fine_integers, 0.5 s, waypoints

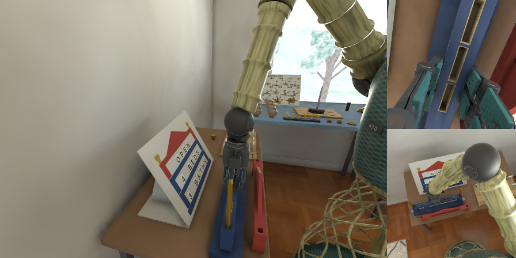R 607 52 89, 0 -1 -100, -99 16 0, 32. Camera 670 581 515, 13 -91 -39, -99 -13 -2
60743,5184,8887,20341,-23836,50,3154

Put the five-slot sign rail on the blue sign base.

60716,5229,7992,20345,-23829,74,0
